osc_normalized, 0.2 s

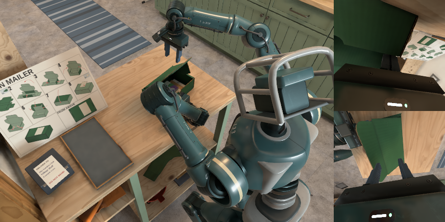R 532 -27 1079, 7 0 -100, 98 16 7, 48. L 496 75 937, 98 18 -6, -18 98 -5, 2. Base. Camera -111 542 1761, 49 -40 -77, -65 -76 -2

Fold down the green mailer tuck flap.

[0.016, 0.037, -0.013, 0.001, 0.010, -0.021, 0.13, 0.000, 0.000, 0.000, 0.000, 0.000, 0.000, 1.00, 0.000, 0.000, 0.000]
